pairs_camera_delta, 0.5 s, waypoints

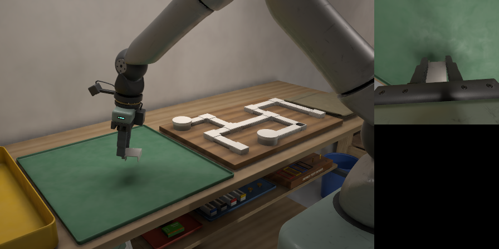R -167 62 907, -16 92 37, 8 -36 93, 34. Camera 477, 1 -93 -37

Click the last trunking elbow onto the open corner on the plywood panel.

position x=+170 y=-35 z=+94 rotation rx=-0.5 ry=+13.8 rz=+4.9 grip=-6
